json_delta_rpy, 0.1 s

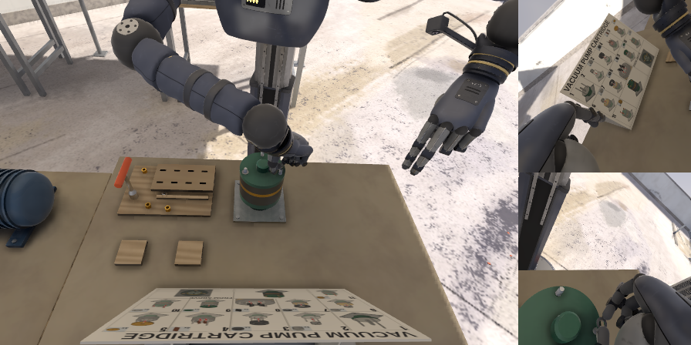R 404 122 998, 0 -1 -100, -88 47 0, 3, tips 18 33 106, 19 58 108, 7 44 67, -10 41 60, -22 41 54. L 422 370 1150, 0 0 -100, -91 42 0, 96, tips 15 12 123, 23 -105 125, 7 -106 126, -10 -40 66, -21 -39 60. Base. Camera 864 145 1490, -65 -11 -75, -23 97 6

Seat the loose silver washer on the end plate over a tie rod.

{"right": {"position": {"x": 1.0, "y": 0.4, "z": -0.5}, "grip": 0.00}}
